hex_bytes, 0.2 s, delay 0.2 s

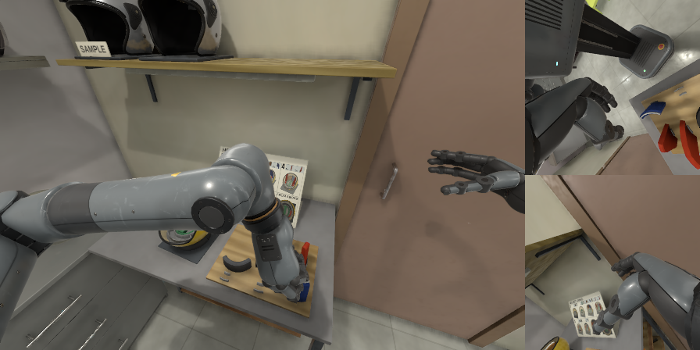R 384 224 347, -87 23 44, 43 -10 90, 96, tips 17 -13 122, 29 106 123, 6 107 125, -18 107 121. L 54 352 219, 49 76 42, -4 -47 88, 38, tips 17 -19 123, 26 -74 125, 6 -73 124, -13 -40 66. Base. Camera 608, 0 55 83, 100 0 0

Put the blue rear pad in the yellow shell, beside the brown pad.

80080080080080080000080080080080080080080080080080080080080F7EB91B95591B8259BB800800800800800800800800800800800800800800800
